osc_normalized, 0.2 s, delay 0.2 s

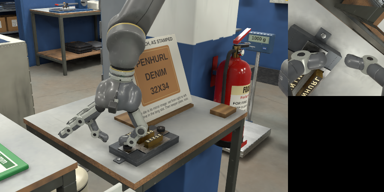R 583 46 43, 13 0 -99, 99 -1 13, 26, tips 0 -26 158, 30 124 157, 0 24 160, -30 125 157. Base. Camera 418 760 446, 11 -93 -35, -99 -12 1

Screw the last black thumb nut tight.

[-0.082, 0.000, 0.003, 0.006, 0.091, -0.003, 0.65, 0.000, 0.000, 0.000, 0.000, 0.000, 0.000, 0.000, 0.000, 0.000, 0.000, 0.000, 0.000, 0.000, 0.000, 0.000]
